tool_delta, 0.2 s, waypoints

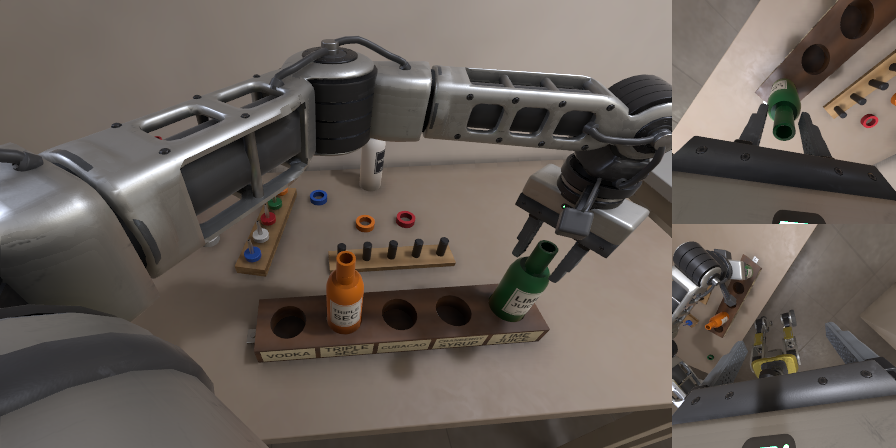R 323 -2 93, 0 100 0, 81 0 -59, 110. L 281 353 283, 0 100 0, -59 0 81, 44. Base. Head 36 45. Camera 1300, 0 71 71, 100 0 0

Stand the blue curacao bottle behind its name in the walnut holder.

R500500500 L500500477 B500500500 E499500
